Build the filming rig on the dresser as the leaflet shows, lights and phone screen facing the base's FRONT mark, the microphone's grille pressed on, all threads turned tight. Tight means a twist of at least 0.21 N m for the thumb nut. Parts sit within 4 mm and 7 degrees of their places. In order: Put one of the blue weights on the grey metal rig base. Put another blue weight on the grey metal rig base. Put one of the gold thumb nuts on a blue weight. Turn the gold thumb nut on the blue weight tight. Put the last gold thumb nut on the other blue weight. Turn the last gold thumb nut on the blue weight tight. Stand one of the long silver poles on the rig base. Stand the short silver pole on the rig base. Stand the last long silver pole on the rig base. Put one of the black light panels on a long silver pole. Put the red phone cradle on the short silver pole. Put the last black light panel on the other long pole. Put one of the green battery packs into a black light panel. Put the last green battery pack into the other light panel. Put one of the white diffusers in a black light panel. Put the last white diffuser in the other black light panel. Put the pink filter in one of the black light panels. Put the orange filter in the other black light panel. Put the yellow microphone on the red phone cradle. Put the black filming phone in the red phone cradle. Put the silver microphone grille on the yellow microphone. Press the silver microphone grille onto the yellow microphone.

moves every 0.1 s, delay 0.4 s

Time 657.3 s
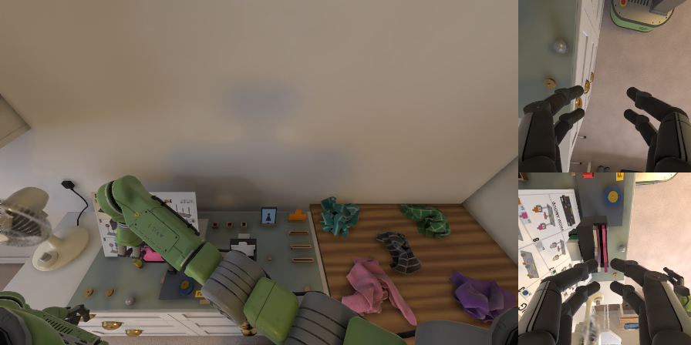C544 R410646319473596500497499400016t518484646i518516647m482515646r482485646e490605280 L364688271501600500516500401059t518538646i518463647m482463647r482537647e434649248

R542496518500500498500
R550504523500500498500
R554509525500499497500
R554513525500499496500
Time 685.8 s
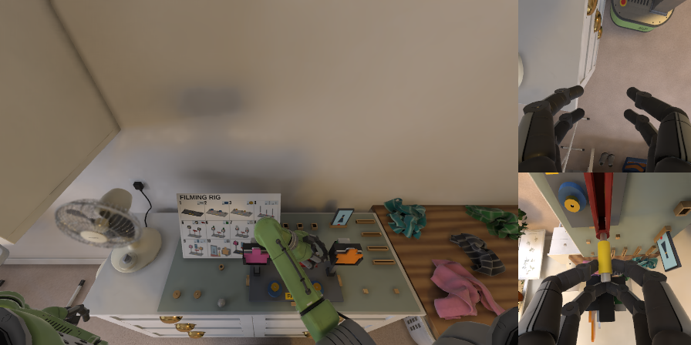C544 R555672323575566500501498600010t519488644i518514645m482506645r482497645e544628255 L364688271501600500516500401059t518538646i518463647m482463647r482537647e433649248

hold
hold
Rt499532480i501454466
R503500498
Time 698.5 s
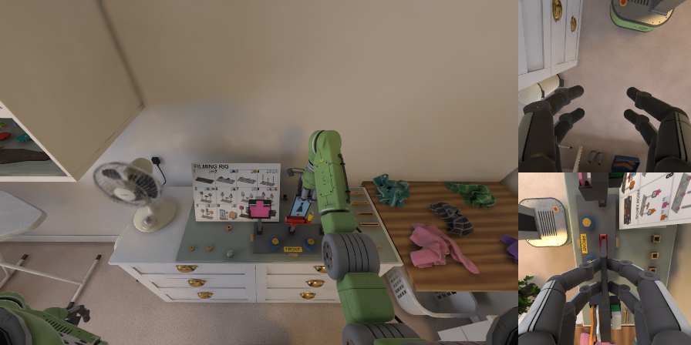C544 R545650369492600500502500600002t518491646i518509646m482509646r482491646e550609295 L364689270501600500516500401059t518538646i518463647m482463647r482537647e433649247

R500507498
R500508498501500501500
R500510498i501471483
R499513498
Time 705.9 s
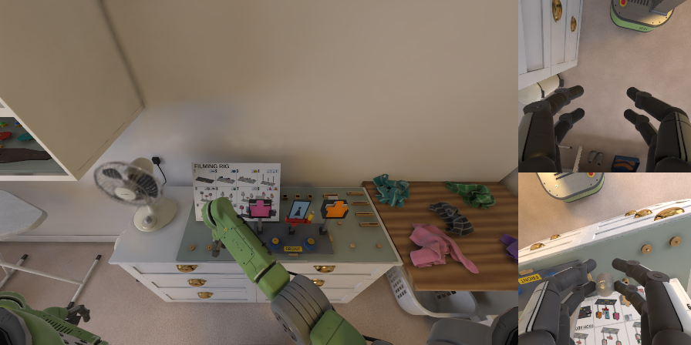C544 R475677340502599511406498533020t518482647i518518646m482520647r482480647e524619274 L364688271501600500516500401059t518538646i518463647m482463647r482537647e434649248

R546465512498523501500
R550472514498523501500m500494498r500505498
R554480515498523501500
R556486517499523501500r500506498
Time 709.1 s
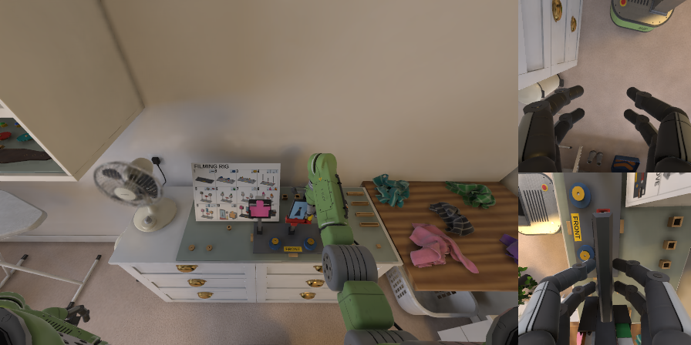C544 R554672369503600501501499600020t518482647i518518646m482519646r482481646e551618292 L364688271501600500516500401059t518538646i518463647m482463647r482537647e433649248

Rr500511497
hold
Rm500489497r500511498
Rt500495500i500505500m500494497r500505498
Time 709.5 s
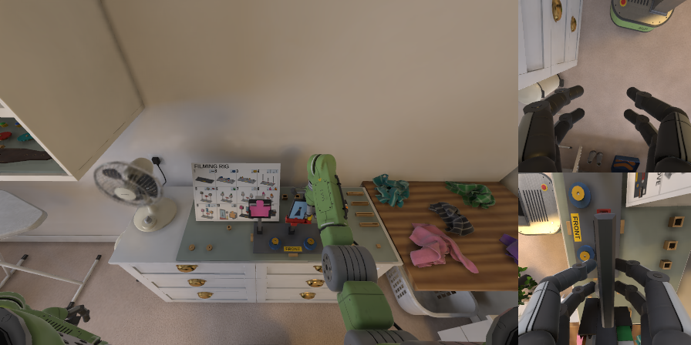C544 R554672369503600501501499600020t518482647i518518646m482519647r482481646e551618292 L364688271501600500516500401059t518538646i518463647m482463647r482537647e433649248

Rt500491500i500509500m500498497r500500498
Rm500500497r500499498
Rt500496500m500501498r500498499
Rm500502499r500497500
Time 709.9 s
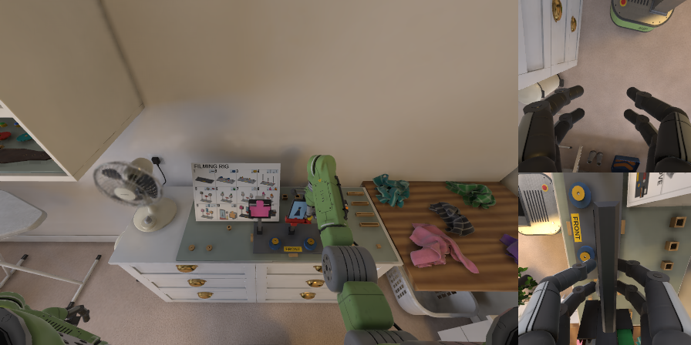C544 R554673369502600500501500600021t518482647i518518646m482520647r482481647e551618291 L364688270501600500516500401059t518538646i518463647m482463647r482537647e433649247

Rm500503500r500497500
Rm500504501r500496501
Rm500504502r500496501
Rm500503502
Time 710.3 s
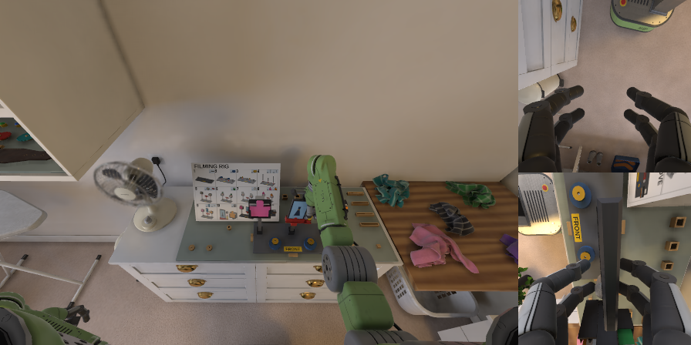C544 R554673369502600500501500600038t518473647i518527647m482521645r482478645e551618292 L364688270501600500516500401059t518538646i518463647m482463647r482537647e433649247

Rm500502501
hold
hold
R501488499
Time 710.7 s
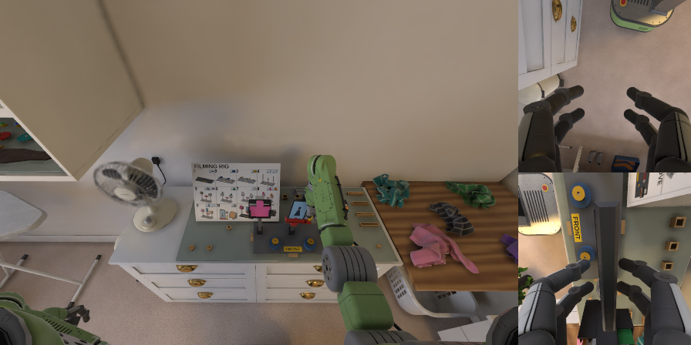C544 R554673369502600500501500600038t518473647i518527647m482526647r482474646e551618292 L364688270501600500516500401059t518538646i518463647m482463647r482537647e433649247

R501477499
R501471499
R501470499
R501467499
R500465499499499500500t500497500i500503500m500503500r500497500
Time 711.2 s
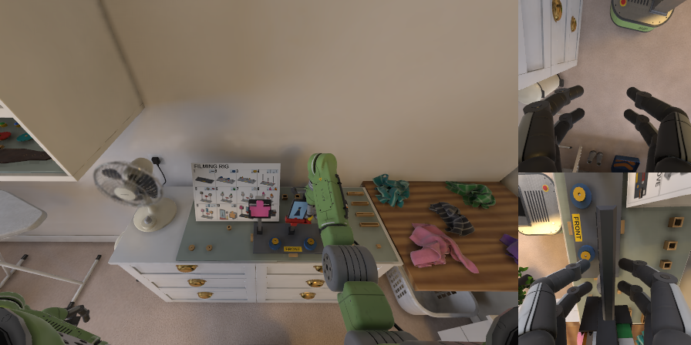C544 R554668369502600500501500600038t518473647i518527647m482527647r482474646e551616292 L364688270501600500516500401059t518538646i518463647m482463647r482537647e433649247

R500462498497495500500t500492500i500508500m500509500r500491500
R500463496494490499500t500487500i500513500m500514500r500486500
R497471488491479497500t500484500i500517500m500517500r500483500
R492481479489470495500t500483500i500518500m500518500r500482500
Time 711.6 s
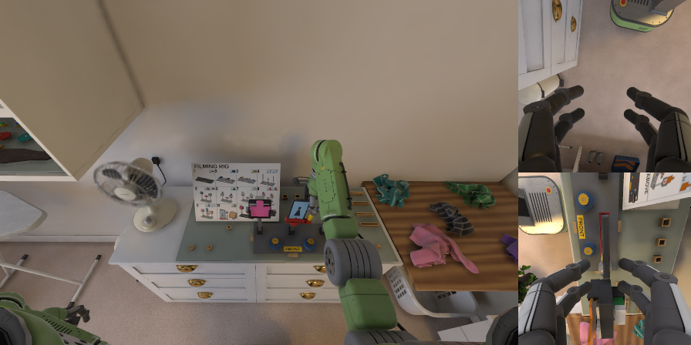C544 R554652369502600500499500600041t518471647i518529647m482528647r482472646e551609293 L364688270501600500516500401059t518538646i518463647m482463647r482537647e433649247

R490491474492466490500t500482500i500519500m500518500r500482500
R489498472496465485500t500484500i500516500m500516500r500484500e482505474
R488504472498467480500r500489500e480519470
R488508473498470476500e480526470 Le499500500
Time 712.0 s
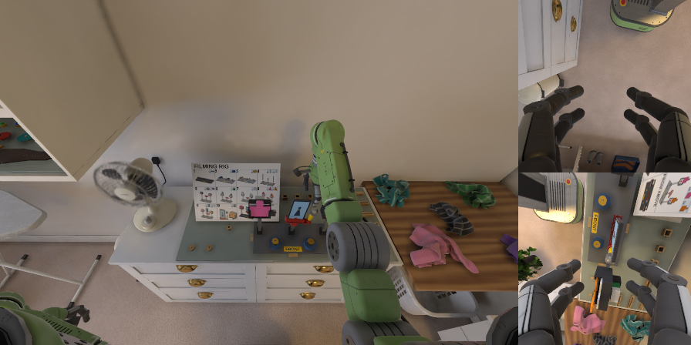C544 R552642364508599490471512595074t518454647i518545647m482545647r482455647e549595294 L364688270500600500516500401059t518538646i518463647m482463647r482537647e433649247

R489512476495473473500e480524474
R489515479492476471500e481520479
R490517482489478470500e482515484
R490520483487479470500
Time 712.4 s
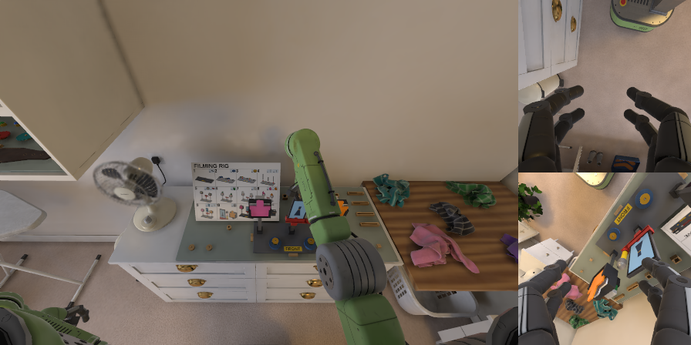C544 R548642353539592497435530570105t518439647i518560647m482560647r482439647e541600281 L364688271501600500516500401059t518538646i518463647m482463647r482537647e433649248

R491522485486479471500
R491525486486479472500e488520489
R492530490487477473500e491527487 Le499500500
R493536495489475474500
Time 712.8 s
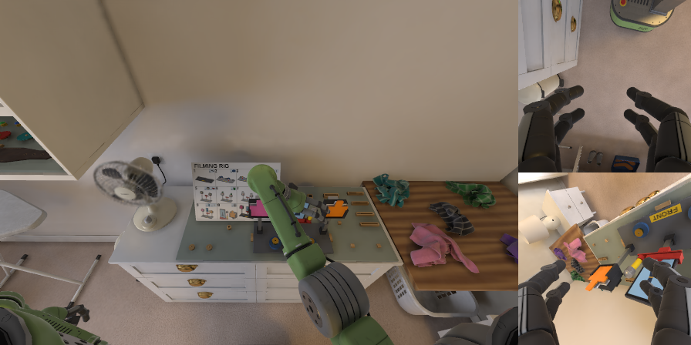C544 R544648345575566505438568539106t518439647i518561647m482561647r482439647e533608274 L364688271501600500516500401059t518538646i518463647m482463647r482537647e433649248

R495543504493474476500
R498549513497475479500
R502544520500479486500
R506534522502485492500
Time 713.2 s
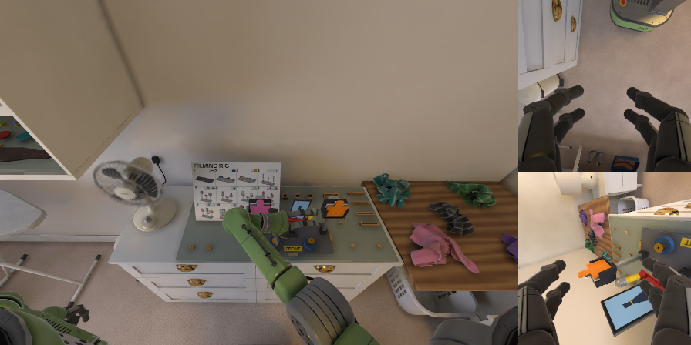C544 R540662342591529529469595502106t518439647i518561647m482561647r482439647e529618268 L364688271501600500516500401059t518538646i518463647m482463647r482537647e433649248

R514520520502492497500
R520508516502497500500e507502506
R522503513501499501500
R521502511
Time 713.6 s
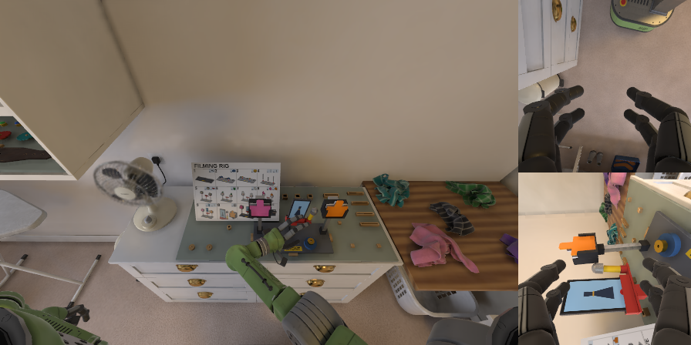C544 R540678351585511551490599496106t518439647i518561647m482561647r482439647e529630268 L364688271501600500516500401059t518538646i518463647m482463647r482537647e433649248

R514501507
hold
hold
hold
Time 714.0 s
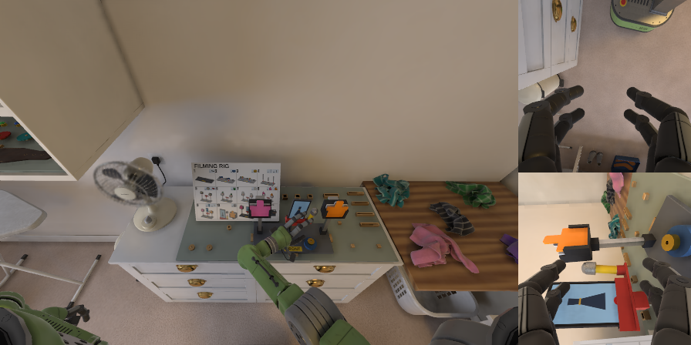C544 R549681357584510554490599497106t518439647i518561647m482561647r482439647e531631270 L364688271501600500516500401059t518538646i518463647m482463647r482537647e433649248

R506499505503506503500i500501500m500501500r500499500
R512500511505512505500e491499526 Le500499500
R515501512503509503500e496500521
R516502509
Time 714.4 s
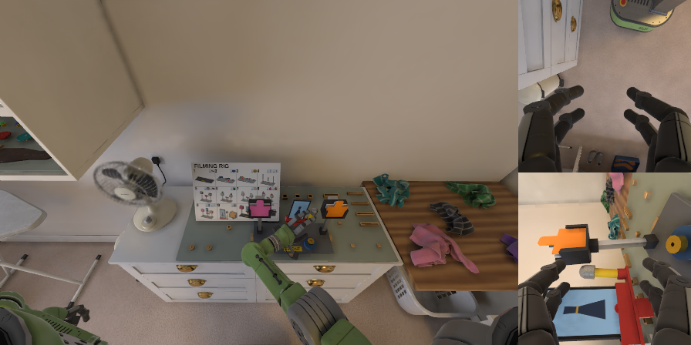C544 R550681358584510554490599497106t518439647i518561647m482561647r482439647e532631270 L364688271501600500516500401059t518538646i518463647m482463647r482537647e433649248

R515501506499501501500
R512499505499500501500
R507499502
hold
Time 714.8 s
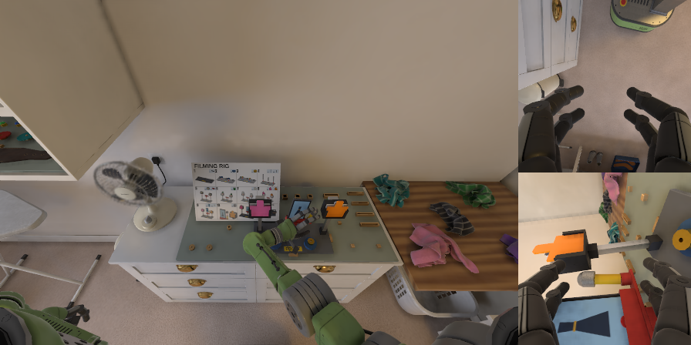C544 R556682362589511544486599502107t518438647i518561647m482562647r482438647e531631278 L364688271501600500516500401059t518538646i518463647m482463647r482537647e434649247

hold
hold
hold
R502499500498500500500
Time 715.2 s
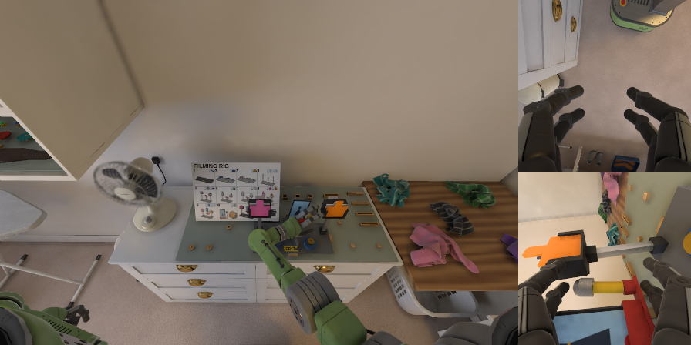C544 R558682364589512544485599502107t518438647i518561647m482562647r482438647e531631279 L364688271501600500516500401059t518538646i518463647m482463647r482537647e433649248

R502499500497500501500t500503500i500498500m500499500r500502500
R502499500t500505500i500496500m500497500r500504500
Rr500504500
Ri500497500m500497500r500504500
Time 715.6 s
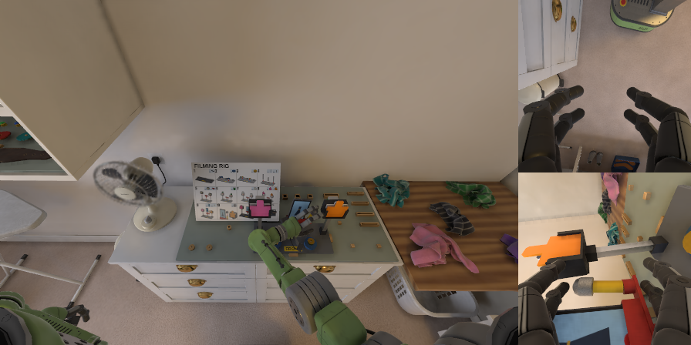C544 R559682364589513544486599500107t518438647i518561647m482562647r482438647e532631279 L364688271501600500516500401059t518538646i518463647m482463647r482537647e433649247

Ri500496500m500497500r500504500
Rt500512501i500479501m500480501r500521501
Rt500499500i500499500m500499500r500501500
Rt500508500i500487500m500486500r500516500
Rt500495499i500510499m500502499r500497499
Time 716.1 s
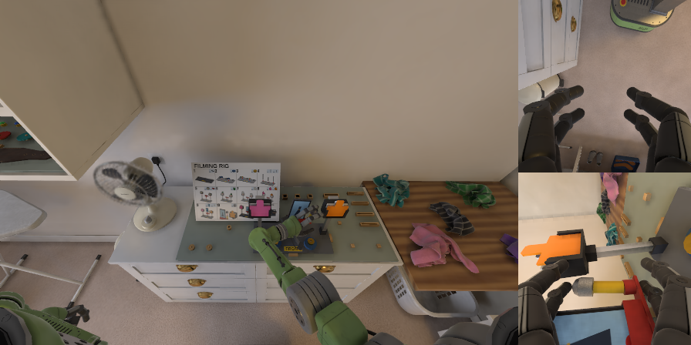C544 R559682364589514544485599499098t518443647i518557647m482558647r482443647e532631279 L364688271501600500516500401059t518538646i518463647m482463647r482537647e433649248

Rt500496499
Rt500498499i500506499r500499500
Rt500504500i500494500m500494501r500507501
Rt500511501i500484500m500485501r500516501
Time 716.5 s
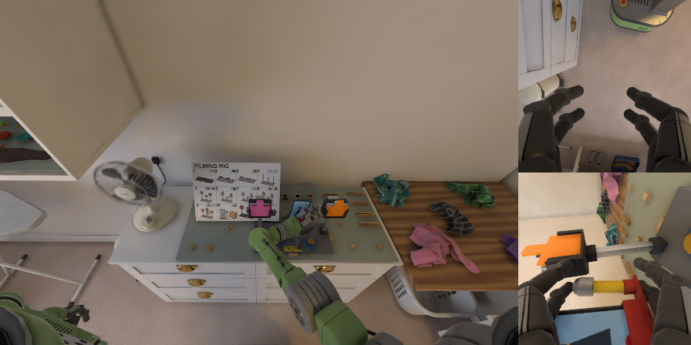C544 R559682364589514544485599499081t518449647i518546648m482555647r482446647e532631279 L364688271501600500516500401059t518538646i518463647m482463647r482537647e433649248

Rt500515500i500474498m500477500r500524500
Rt500497500i500506500m500498500r500502500
Rm500498500
hold
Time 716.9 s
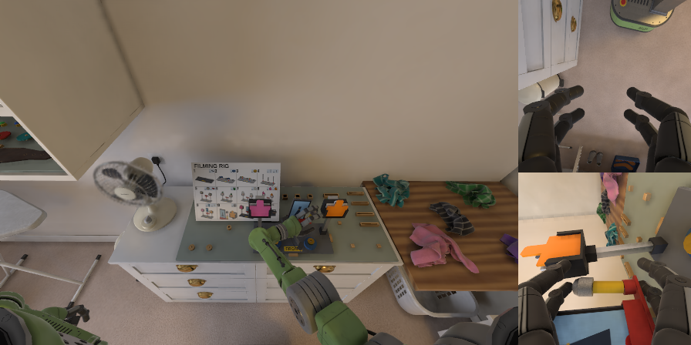C544 R559682364589514544485599499085t518449647i518550647m482555647r482446647e532631279 L364688271501600500516500401059t518538646i518463647m482463647r482537647e433649248

Rm500496500r500503500
Rr500504500
Rm500495500
Rr500505500
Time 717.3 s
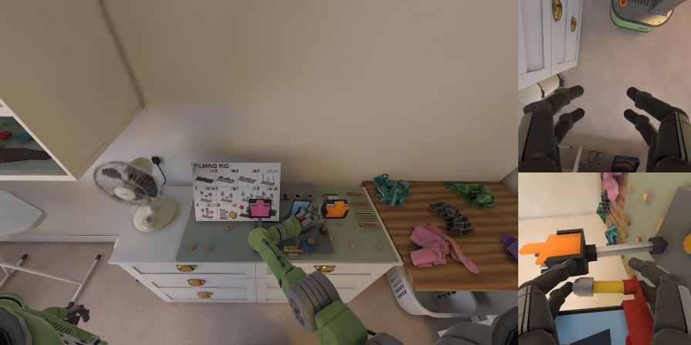C544 R559682364589514544485599499086t518448647i518550647m482555647r482445647e532631279 L364688271501600500516500401059t518538646i518463647m482463647r482537647e433649248

Rt500503500i500499499m500498500r500502500
Rt500504500i500493499m500499500r500501500
Ri500496499m500499500
Ri500495500m500499500
Ri500496500
Rt500501500
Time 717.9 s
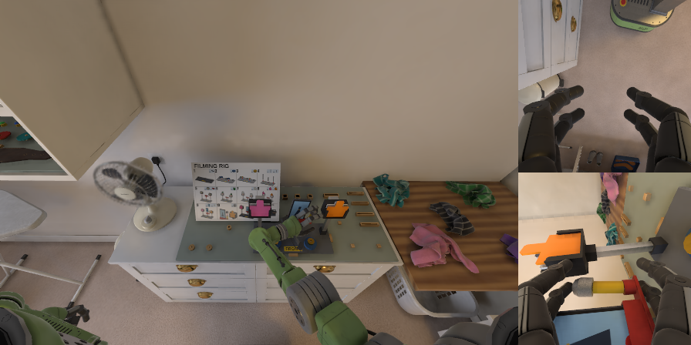C544 R559682364589514544485599499082t518451647i518549646m482555646r482445646e532631279 L364688271501600500516500401059t518538646i518463647m482463647r482537647e433649248

Ri500494500m500493501r500508501
Rt500514499i500476497m500473499r500527499
Rt500529495i500457488m500452492r500549492
Rt500538490i500450479m500437482r500563482
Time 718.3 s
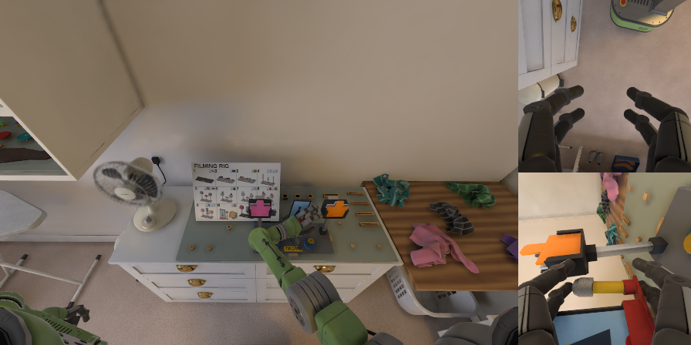C544 R559682364589514544485599499077t518452647i518544646m482555646r482445646e532631279 L364688271501600500516500401059t518538646i518463647m482463647r482537647e433649248

Rt500490501i500521503m500490500r500510500
Rm500488500r500511500
Rm500486500r500512500
Rm500484500r500514500
